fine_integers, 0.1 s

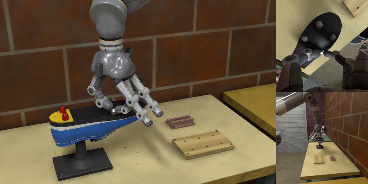R 602 244 178, 0 0 -100, -95 -31 0, 10, tips 0 -18 158, 30 122 159, 0 15 161, -30 125 157. Base. Camera -113 767 626, 70 -59 -41, -65 -76 -1
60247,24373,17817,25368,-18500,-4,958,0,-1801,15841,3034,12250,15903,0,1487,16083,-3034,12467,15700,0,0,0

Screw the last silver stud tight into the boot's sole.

60196,24366,17792,22284,-22116,-12,0,0,-1653,15762,3034,12446,15738,0,1022,15938,-3034,12459,15721,12,1,1
